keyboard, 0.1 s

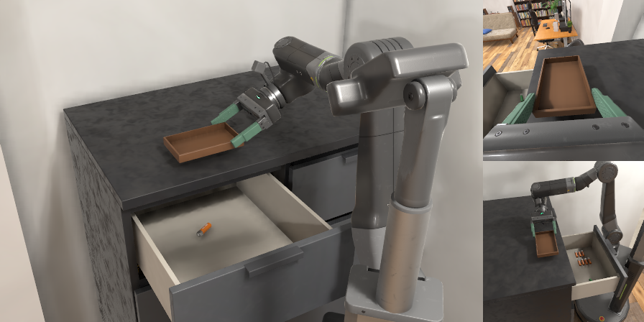R -39 592 1165, -79 46 -40, -45 0 89, 100. Camera 841, 0 50 87, 100 1 0

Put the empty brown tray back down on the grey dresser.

> a1 f8 w2 x14
